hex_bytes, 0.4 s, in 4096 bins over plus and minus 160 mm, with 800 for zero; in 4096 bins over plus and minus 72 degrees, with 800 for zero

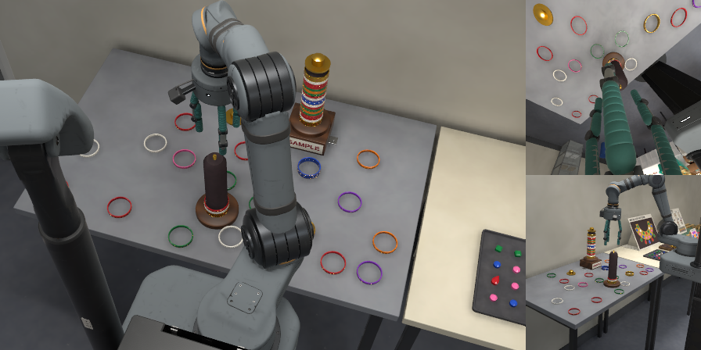R -62 1123 927, -1 100 0, 94 1 -33, 76. Base. Camera 1388, 2 81 59, 100 -3 0

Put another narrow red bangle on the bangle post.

B73807A95800800800673800800800
